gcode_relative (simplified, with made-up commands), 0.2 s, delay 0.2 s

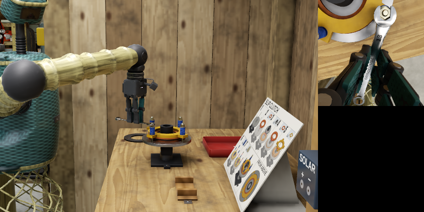R 591 -211 176, -1 -1 -100, -40 -92 1, 13. Base. Camera 879 -1689 512, -13 97 -19, 99 13 1

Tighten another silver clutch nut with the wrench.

G91 G1 X-7.8 Y0.4 Z-0.9 A-0.2 B-0.1 C0.1 S0.0
